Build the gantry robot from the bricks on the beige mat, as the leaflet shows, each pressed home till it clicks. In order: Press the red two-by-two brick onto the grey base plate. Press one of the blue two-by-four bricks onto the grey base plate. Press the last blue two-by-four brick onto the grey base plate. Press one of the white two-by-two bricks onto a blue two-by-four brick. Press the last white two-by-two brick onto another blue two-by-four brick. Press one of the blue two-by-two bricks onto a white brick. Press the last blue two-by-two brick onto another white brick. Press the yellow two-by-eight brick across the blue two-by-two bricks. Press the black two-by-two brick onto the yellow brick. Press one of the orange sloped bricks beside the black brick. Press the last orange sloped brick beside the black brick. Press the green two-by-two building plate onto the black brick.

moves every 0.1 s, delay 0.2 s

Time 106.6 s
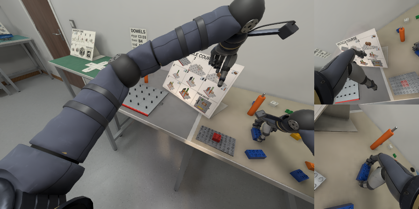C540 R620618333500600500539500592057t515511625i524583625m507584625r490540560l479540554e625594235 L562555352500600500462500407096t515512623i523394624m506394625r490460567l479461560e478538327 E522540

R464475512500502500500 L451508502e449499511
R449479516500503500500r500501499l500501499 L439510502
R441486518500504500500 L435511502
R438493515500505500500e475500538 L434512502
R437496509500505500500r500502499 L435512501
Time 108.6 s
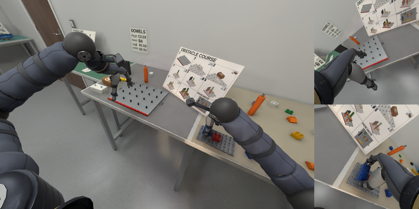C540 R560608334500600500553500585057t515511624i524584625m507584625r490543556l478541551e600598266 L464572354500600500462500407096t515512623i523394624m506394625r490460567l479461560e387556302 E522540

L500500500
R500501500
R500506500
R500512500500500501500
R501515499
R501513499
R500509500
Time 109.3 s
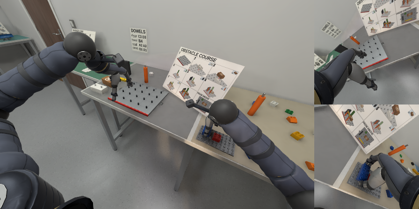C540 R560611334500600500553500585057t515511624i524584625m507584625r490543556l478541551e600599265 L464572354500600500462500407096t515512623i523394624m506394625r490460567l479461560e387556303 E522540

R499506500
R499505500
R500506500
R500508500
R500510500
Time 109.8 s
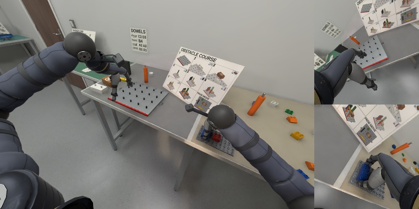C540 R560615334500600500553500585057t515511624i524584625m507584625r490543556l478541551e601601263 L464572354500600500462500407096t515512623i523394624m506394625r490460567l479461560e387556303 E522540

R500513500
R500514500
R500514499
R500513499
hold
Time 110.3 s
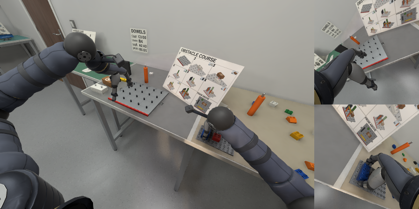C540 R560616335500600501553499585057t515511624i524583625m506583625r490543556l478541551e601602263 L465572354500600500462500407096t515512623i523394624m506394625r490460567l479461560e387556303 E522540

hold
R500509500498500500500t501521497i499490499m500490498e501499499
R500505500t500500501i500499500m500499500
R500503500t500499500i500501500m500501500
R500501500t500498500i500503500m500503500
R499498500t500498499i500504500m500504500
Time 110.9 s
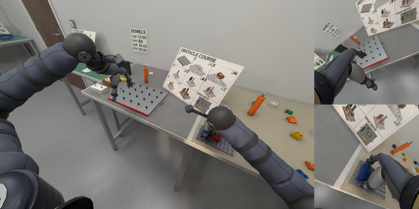C540 R560617334499600500553500585060t515509624i524584625m507584624r490543556l478541551e601602263 L464573354500600500462500407096t515512623i523394624m506394625r490460567l479461560e387556303 E522540

R500496500t500491499i500508500m500508500r500499502l500499501
R500496500t500489500i500510500m500510501r500497503l500499504
R500497500t500493500i500505500m500505500r500498506l500499503
Rt500499500m500501500r500499504l501499505
Rl501499504
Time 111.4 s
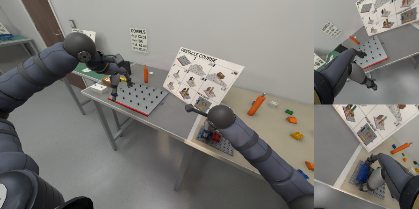C540 R560616334499600499553501585080t515499624i524594625m507594625r490541558l478540553e601601263 L464573354500600500462500407096t515512623i523394624m506394625r490460567l479461560e387556302 E522540

Rr500500502l501499504
Rl500500502
R500499500r500500502l500500502
R501493499r500500502
R505485497500501500500t501498500i500502500m500502500
R516481490500508500500r500500502
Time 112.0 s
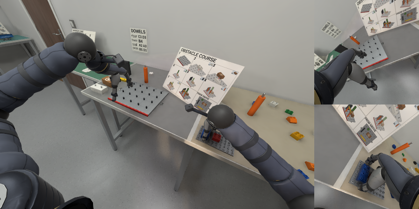C540 R560615334499600499553501585079t514500624i524594625m507594625r490540563l479539559e601601263 L464573354500600500462500407096t515512623i523394624m506394625r490460567l479461560e387556302 E522540

R528481483500516500500e522479497
R536487479500523500500e541453493
R542492476500528500500e547435489
R544496474499531500500e541436484
R544498474499532500500e531445482
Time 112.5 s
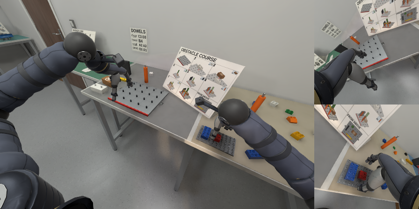C540 R570607328499600500569500572082t515498624i524596625m507595625r490540566l479539560e610590262 L464572354500600500462500407096t515512623i523394624m506394625r490460567l479461560e387556302 E522540

R543499474499531500500e523455481
R542500475499530500500e518461481
R538499478500527500500e513469483
R532499482500522500500e509478486
R522499487499514500500e508487488
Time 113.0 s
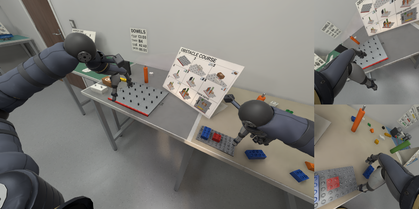C540 R593606315500600500597500525083t515498624i524596625m507595625r490540566l479539560e626563253 L464573354500600500462500407096t515512623i523394624m506394625r490460567l479461560e387556302 E522540

R515500491499507500500e504492491
R507500496e503495495
hold
R500500500
hold
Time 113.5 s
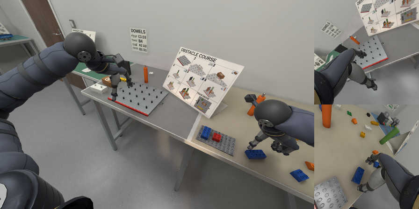C540 R604606308499600500600501501083t515498624i524596625m507595625r490540566l479539560e630556246 L464573354500600500462500407096t515512623i523394624m506394625r490460567l479461560e387556302 E522540

hold
hold
R500507500e499497501 Le500500499
R500515500500500499500t500505500i500495500m500496500e498494503
R500522500t500510501l500500499e498495503 Le501502502
R500524500t500504500i500497500l501500500e499497502
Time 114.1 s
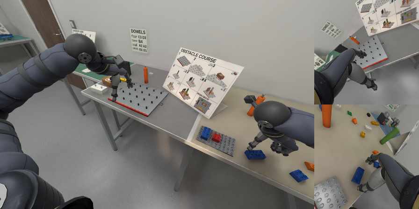C540 R604608308500600500600500502083t515498624i524596625m507595625r490540566l479539560e630556247 L464573354500600500462500407096t515512623i523394624m506394625r490460567l479461560e386555302 E522540

R501520500i500499500e499501502
R500512500
hold
R500502500
hold
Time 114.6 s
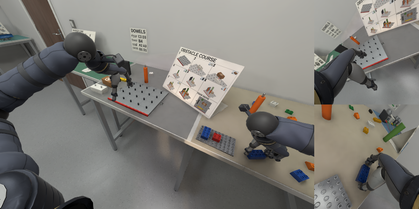C540 R604617308500600500600500501073t515503624i524591625m507592625r490540566l479539560e629555248 L464573354500600500462500407096t515512623i523394624m506394625r490460567l479461560e387556302 E522540

Rt500507500i500494500m500495500
hold
Rt500507500i500494500m500495500
Rt500506500i500495500m500495500
Rt500501500i500499500m500495500
Rm500499500
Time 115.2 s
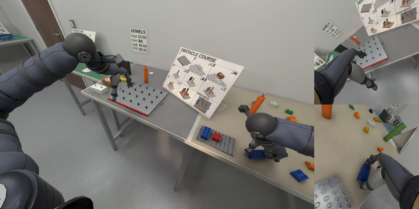C540 R604618309500600500600500502063t515509624i524586625m507587625r490540566l479539560e629555248 L464573354500600500462500407096t515512623i523394624m506394625r490460567l479461560e387556302 E522540

Rt500515499i499493500m500495499r500500499l500500499
Rt502531496i499486499m499488498r500500497l500500497
Rt503541490i498480497m499482496
Ri498479497m499481496r500500497l500500497
Rt503539490i498478497m500480496r499500497l500500498
Rl500500498
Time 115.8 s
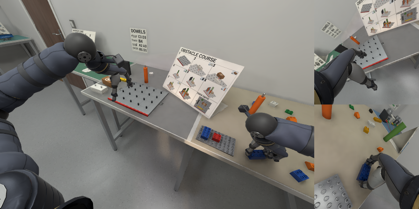C540 R604618309500600500600500502058t515512624i524584625m506585625r491540564l479539557e629555248 L464573354500600500462500407096t515512623i523394624m506394625r490460567l479461560e387556302 E522540

Rr500500497l501501498
hold
Ri499478497r500501497l500501498
R499496500e500494500
R499488500r500501498l500500498e498485502
R494482503500495500500e498481501
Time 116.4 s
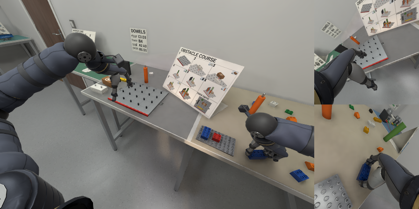C540 R604618309500600500600500501057t515512624i523584625m507584625r490540559l479540554e629555248 L464573354500600500462500407096t515512623i523394624m506394625r490460567l479461560e387556302 E522540

R487481507500488500500r500501498l500501498e496484504
R482485510500480500500
R480489512500474500500
R479495511500470500500r499501499
R479497511500469500500
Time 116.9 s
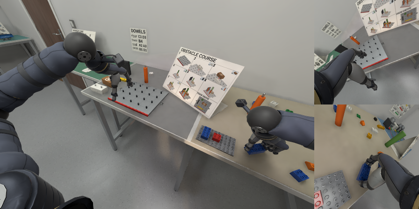C540 R599610311500600500598500518057t515512625i524584625m507584625r490542556l478541551e628548249 L465573354500600500462500407096t515512623i523394624m506394625r490460567l479461560e387556302 E522540

R479499511500469500500
R478499512501470500500
R479499511501472500500
R483500509500475500500
R486500507500482501500
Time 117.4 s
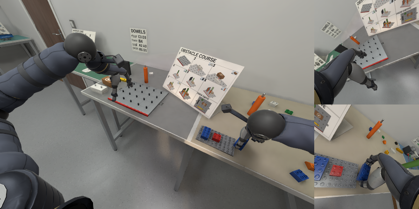C540 R588609317501600500574499567057t515512625i524584625m507584625r490542555l478542551e629547247 L464573354500600500462500407096t515512623i523394624m506394625r490460567l479461560e387556302 E522540

R489500506500491501500
R492500505500496501500
hold
R499500500501500500500
hold
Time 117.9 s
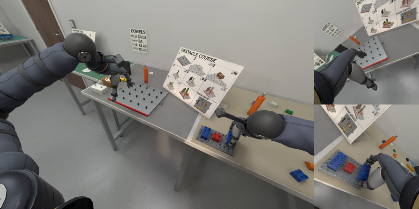C540 R580609321500600500552500585057t515512625i524584625m507584625r490542555l478542551e629548248 L464573354500600500462500407096t515512623i523394624m506394625r490460567l479461560e387556302 E522540

hold
hold
hold
hold
R500506500499501500500
R500512500499502501500
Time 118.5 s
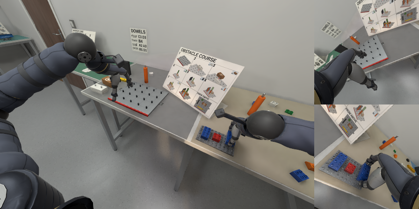C540 R580609321500600501552499585057t515512625i524584625m507584625r490542555l478542551e629548248 L464573354500600500462500407096t515512623i523394624m506394625r490460567l479461560e387556302 E522540

R500515500
R500513500
R499509500
R499506500
R500505500
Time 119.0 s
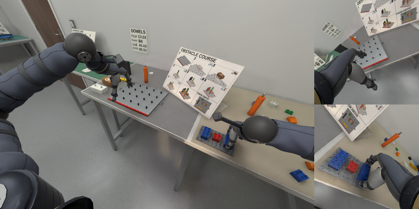C540 R580615321500600500554500584057t515512625i524584625m507584625r490542555l478542551e628551249 L464573354500600500462500407096t515512623i523394624m506394625r490460567l479461560e387556302 E522540

R500505500
R500508500
R501510500e499500501
R501512500e499500502
R501514499t504540489m499481496r500501500e499505502 Le500500500
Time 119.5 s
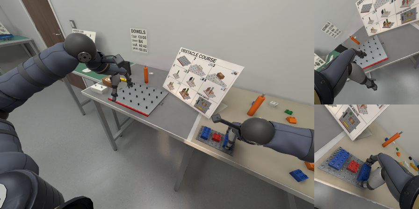C540 R580616322500600501554500584057t515512624i524584625m507584625r490542555l478542551e628552250 L465573354500600500462500407096t515512623i523394624m506394625r490460567l479461560e387556303 E522540

R501513499
hold
hold
hold
R501508500t502531494i499484498m500486497
R500504500t501511500i500495500m500495500
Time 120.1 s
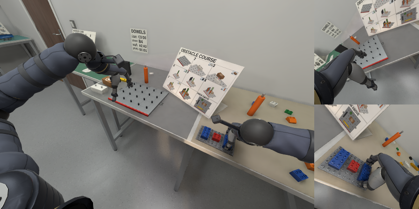C540 R580617322500600501554499584057t515511624i524583625m506584625r490543556l478542551e629552250 L465573354500600500462500407096t515512623i523394624m506394625r490460567l479461560e387556303 E522540

R500502500t500499500i500501500m500501500
R500501500t500498500i500502500m500502500
R500500500499500500500t500498500i500504500m500503500
R500498500t500497500i500504500m500504500
R500496500t501488499i500510500m500511500r500498504l500499504
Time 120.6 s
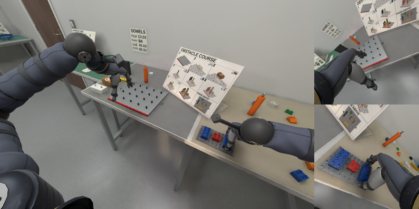C540 R580617322499600500554500584062t514508624i524585625m506586625r490543556l478542551e628552249 L464573354500600500462500407096t515512623i523394624m506394625r490460567l479461560e387556303 E522540

Rt501491500i500507500m500508500r500499504l500499503
R501498500t500495500i500504500m500503500r500498507l501498506
Rr500499504l500500503
Rr500500503l500500503
Rt500501500r500500502l500500502
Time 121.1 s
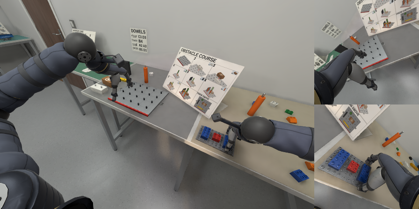C540 R580615322500600499554501584081t515499624i524594625m506594625r490541561l478540556e628551249 L464573354500600500462500407096t515512623i523394624m506394625r490460567l479461560e387556303 E522540

R500499500r500500502
R500494499r500500502 L504500498
R502487497500501500500t500505500i500495500m500495500r500499502l501499502 L510499495
R512479490500504500500t500513500i500487500m500488500 L518497492
R523474482500508500500t500513500m500488500 L523496491
R535476473500513500500t500505500i500498500m500498500e514489465 L520497492
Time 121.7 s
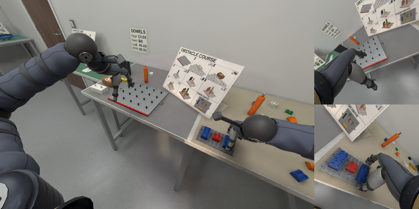C540 R580613321500600499554501584077t515501624i524593625m506592625r490541565l478539559e628550249 L466573353500600500463500407096t515512623i523394624m506394625r490460567l479461560e388556304 E522540

R542480467500517500500t501516499i499493500m500493499r500501498l500501498e514493460 L513498494
R545483464500518500500t500501500i500498500m500499500r500501500l500501500e514496454 L505499497
R545485464500519500500t501515498i499490499m500491499r500500499l500500499
R546487464499519500500t500495500i501500500m500500501r500500501l500500501
R544488465499518499500i500501500
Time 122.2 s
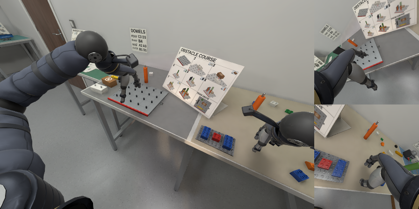C540 R598601307499600500573500569046t515519624i523580625m506580624r490541565l479539559e635546230 L474571350500600500462500407096t515512623i523394624m506394625r490460567l479461560e393556310 E522540

R539489470500516499500r500500501
R531491476500513500500
R521494484499507500500
R512496491499503499500
R506498496
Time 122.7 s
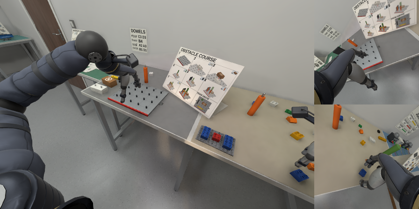C540 R620595291499600501590500543050t515514624i523579625m506579625r490541566l478539560e638549209 L474571350500600500462500407096t515512623i523394624m506394625r490460567l479461560e393556310 E522540

hold
hold
hold
B500500502
B500500508
B500500518
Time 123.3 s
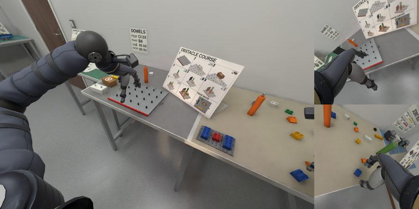C540 R623594288500600500591500541050t515514624i523579625m506579625r490540566l478539560e638549206 L474571350500600500462500407096t515512623i523394624m506394625r490460567l479461560e393556310 E522540

L500500500 B500500529
L499500500 B500500538
R498500501 L498500500 B500500546
B500500554
B500500561
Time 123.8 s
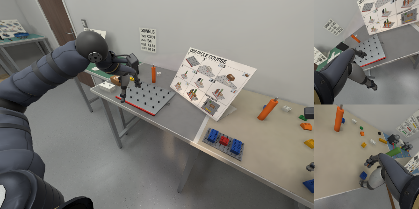C540 R623594288500600500591500541050t515514624i523579625m506579625r490540566l478539560e638549206 L474571350500600500462500407096t515512623i523394624m506394625r490460567l479461560e393556310 E522540

L499500500500499500500 B500500567
B500500573
B500500577
B500500580
R499500501 B500500582
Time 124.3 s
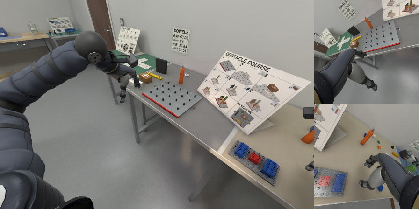C540 R623594288500600500591500541050t515514624i523579625m506579625r490540566l478539560e638549206 L474571350500600500463500407096t515512623i523394624m506394625r490460567l479461560e393556310 E522540

B500500584
B500500583
B500500582
B500500579
R501499499 L500500499 B500500576
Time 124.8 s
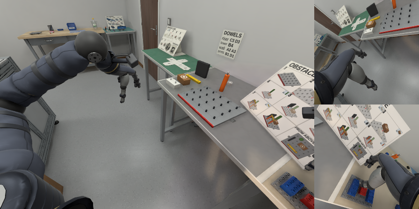C540 R623594289500600500591500541050t515514624i523579625m506579625r490540566l478539560e638549206 L474571350500600500463500407096t515512623i523394624m506394625r490460567l479461560e393556310 E522540

B500500571
B500500565
B500500558
R500500499 B500500551
L501500500 B500500543
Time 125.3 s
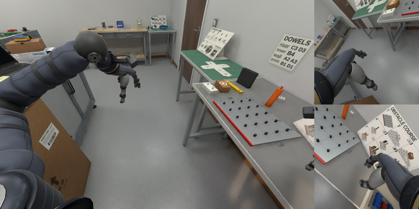C540 R623594288500600500591500541050t515514624i523579625m506579625r490540566l478539560e638549206 L474571350500600500463500407096t515512623i523394624m506394625r490460567l479461560e393556309 E522540

B500500534
R501500499 B500500525
B500500515
R501500499 L502499500500501500500 B501500506
B506500500
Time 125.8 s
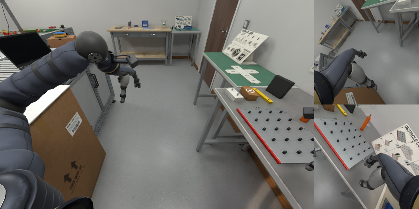C540 R623594288500600500591500541050t515514624i523579625m506579625r490540566l478539560e638549206 L474571350500600500463500407096t515512623i523394624m506394625r490460567l479461560e393556310 E522540

L501500500 B514500499
B523500499
B533500500
B542500500
B550500500
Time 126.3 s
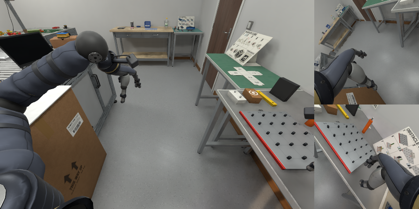C540 R623594288500600500591500541050t515514624i523579625m506579625r490540566l478539560e638549207 L474571350500600500462500407096t515512623i523394624m506394625r490460567l479461560e393556311 E522540

R501501501 B556500500
B561500500
B566500500
B569500500
B571500500
